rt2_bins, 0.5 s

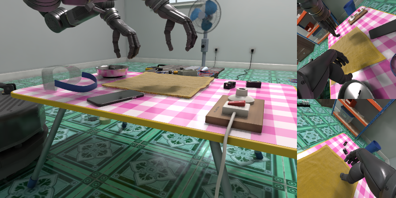R 774 -242 465, 6 6 -100, 88 -47 3, 41, tips 15 19 124, 21 75 125, 3 75 125, -13 75 122, -28 78 109. L 606 -94 431, -2 1 -100, -76 65 2, 36, tips 15 -21 124, 21 -72 125, 4 -72 125, -12 -73 122, -28 -75 109. Camera 479 -911 492, 25 92 -28, 96 -27 -1

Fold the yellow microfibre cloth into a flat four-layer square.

0 145 106 84 130 128 123 145 128 128 128 128 128 128 128 128 128 128 128 128 128 128 128 143 117 115 128 126 117 161 128 128 128 128 128 128 128 128 128 128 128 128 128 128 128
